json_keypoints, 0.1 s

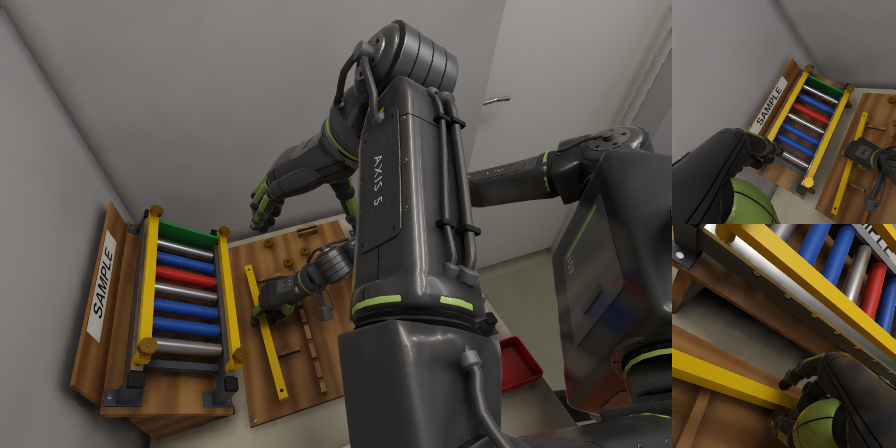R 632 19 27, 24 10 -96, 90 36 26, 0, tips 18 48 121, 22 90 126, 5 36 102, -10 40 66, -21 39 59. L 456 92 459, 0 0 -100, -100 0 0, 96, tips 15 12 123, 21 -106 124, 4 -106 125, -13 -107 122, -28 -104 102. Base. Camera 306 403 782, 26 -67 -70, -95 -30 -6
{"right": {"points": [602.7, 7.2, 142.9, 622.9, 15.5, 24.5, 640.9, 22.7, 29.7], "thumb": [17.7, 47.9, 121.2], "index": [22.0, 90.4, 126.2], "middle": [5.1, 35.6, 101.7], "ring": [-9.8, 40.1, 66.1], "little": [-21.4, 39.1, 59.2]}, "left": {"points": [456.5, 91.7, 578.9, 398.1, 91.7, 459.1, 514.1, 91.6, 458.7], "thumb": [15.1, 12.0, 123.1], "index": [21.1, -105.7, 124.2], "middle": [4.0, -106.2, 125.3], "ring": [-12.5, -106.9, 121.5], "little": [-28.1, -104.4, 102.2]}, "base": [0.0, 0.0, 0.000]}

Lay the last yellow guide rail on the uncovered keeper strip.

{"right": {"points": [603.2, 8.5, 159.7, 610.9, 10.8, 37.7, 653.2, 28.3, 49.9], "thumb": [15.7, 24.9, 124.2], "index": [23.3, 67.9, 125.5], "middle": [5.3, 67.4, 125.4], "ring": [-9.8, 40.2, 65.7], "little": [-21.3, 39.1, 59.2]}, "left": {"points": [456.4, 91.6, 578.9, 398.0, 91.6, 459.1, 514.0, 91.5, 458.7]}, "base": [0.1, -0.1, 0.000]}
